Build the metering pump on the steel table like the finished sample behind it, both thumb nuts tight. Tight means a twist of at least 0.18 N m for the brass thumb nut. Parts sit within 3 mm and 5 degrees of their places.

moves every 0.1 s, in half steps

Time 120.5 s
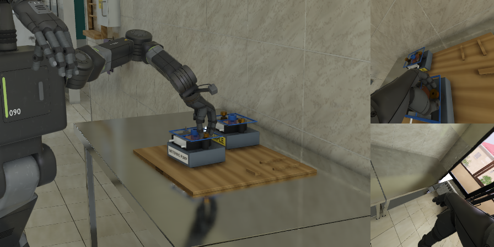C513 R432537549500600500576500435096t515488623i521606624m504606625r487607622l472604602e352534540 L517619727499600500441500419030t515476624i523431625m507430625r490460566l479461559e460549770

hold
L498498498
Lt500499500i500501500m500502500
L500498498500504500500t500496500i500504500m500505500
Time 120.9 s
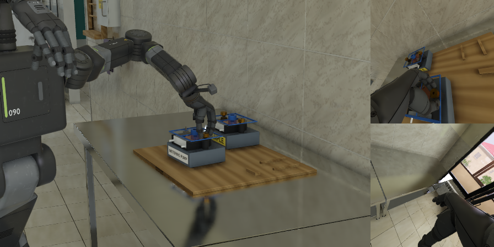C513 R431537549500600500576500435096t515488623i521606624m504606625r487607622l472604602e352534540 L516619727499600500441500419030t515476624i523431625m507431625r490460566l479461559e460549770

L498498498500508500500
L498498498500514500500t500496500i500504500m500504500
L498498500500524500500t500499500i501500500m500501500
L498498500500552500500t501490498i500504499m499506498r500499499l500500499
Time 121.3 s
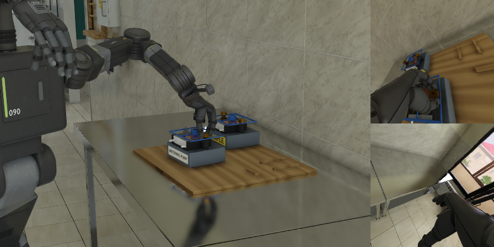C513 R431537549500600500576500435096t515488623i521606624m504606625r487607622l472604602e352534540 L516619727499600500433499425022t515472624i524435625m507435626r490460566l479461559e458548771

L498498500500582500500t501481494i499508498m499510496r500500497l501500497e434452528
L496496500500602500500t501481493i499508497
L498496500498608500500t500481493i499508497m500509496r500500497
L498496502498600500500t500479492i498510497m500512495r500500497l500500498
